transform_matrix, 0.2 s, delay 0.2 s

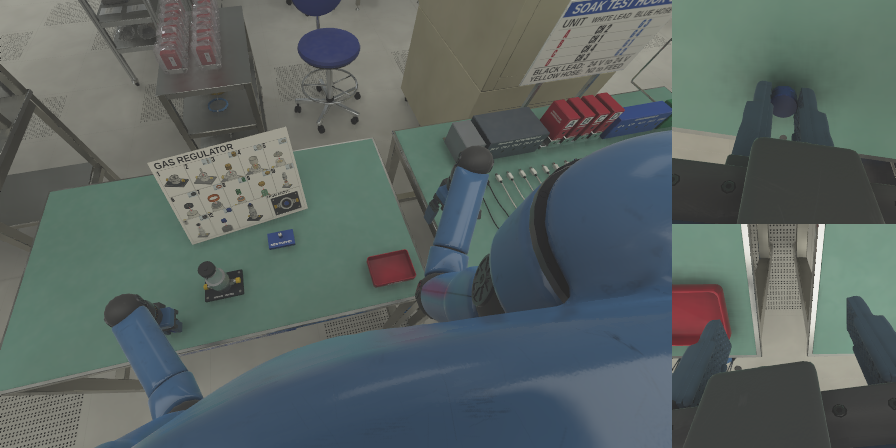R 385 -496 177, 0 0 -100, 0 -100 0, 94. L 413 357 24, 0 0 -100, -17 -99 0, 21. Base. Camera 91 -26 916, 45 -19 -87, -39 -92 0
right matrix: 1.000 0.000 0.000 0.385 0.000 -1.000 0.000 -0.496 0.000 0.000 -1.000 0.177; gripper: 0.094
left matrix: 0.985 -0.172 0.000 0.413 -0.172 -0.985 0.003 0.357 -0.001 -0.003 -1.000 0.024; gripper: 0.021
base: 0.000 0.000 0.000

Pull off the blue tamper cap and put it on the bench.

left matrix: 0.984 -0.180 -0.001 0.413 -0.180 -0.984 0.003 0.357 -0.002 -0.003 -1.000 0.015; gripper: 0.057
